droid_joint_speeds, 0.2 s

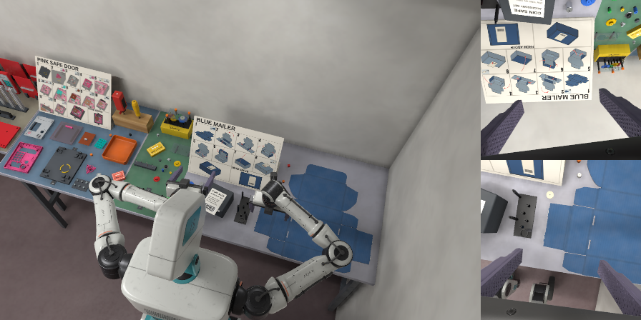R joints 91 48 -78 113 88 -98 64, 449 -201 213, 14 0 -99, 0 -100 0, 128. L joints 80 38 -78 138 -155 102 -89, 505 120 296, 89 -1 -45, -4 99 -10, 128. Torso joints 377. Base. Camera -258 -249 1696, 52 13 -84, 27 -96 2

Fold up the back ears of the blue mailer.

[0.00, 0.00, 0.00, 0.00, 0.00, 0.00, 0.00, 0.00, 0.05, -0.01, -0.25, 0.07, -0.18, 0.04, -0.07, 0.00, 0.001, 0.000, 0.000, 0.00]
